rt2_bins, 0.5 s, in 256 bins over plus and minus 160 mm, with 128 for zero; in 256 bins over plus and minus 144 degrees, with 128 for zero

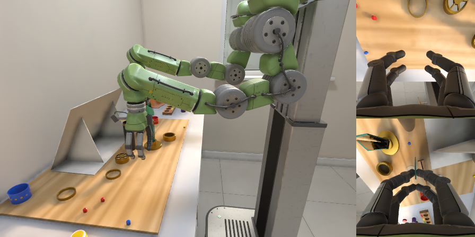R 584 -86 986, 1 0 -100, 97 -26 1, 0, tips 18 -7 146, 18 7 146, -18 6 145, -18 -6 145. L 468 265 925, 0 0 -100, -2 -100 0, 43, tips 19 30 146, 18 -30 147, -18 -30 147, -18 30 146. Base. Camera 241 829 1260, 15 -93 -34, -99 -15 -2

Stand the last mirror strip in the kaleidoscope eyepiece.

0 69 184 120 128 128 109 254 128 128 128 128 128 128 128 128 128 128 128 128 128 128 128 128 128 128 167 128 128 128 128 128 128 128 128 128 128 128 128 128 128 128
